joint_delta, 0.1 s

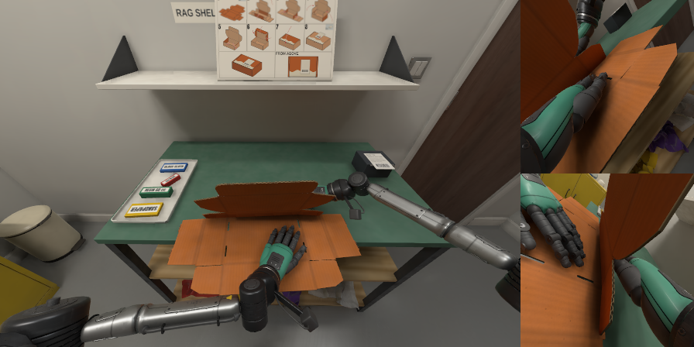R joints 55 47 -62 80 116 -52 -73, 530 -135 820, 7 28 -96, 19 94 29, 26, tips 51 106 73, 26 140 101, 5 154 102, -18 145 97, -40 121 88. L joints 37 29 -83 117 -15 -65 69, 370 -72 778, 27 -14 -95, -86 41 -30, 31, tips 55 -104 74, 27 -144 96, 4 -155 100, -18 -145 96, -40 -122 86. Torso joints 257. Base. Head 0 33. Camera 136 1 1321, 78 0 -63, 0 -100 0

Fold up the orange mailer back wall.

R468525505541507543459503t507497501i500503496m500500500l499502497 L509492503483558491477485t500500500i500508508m500513513r500508508l500500500
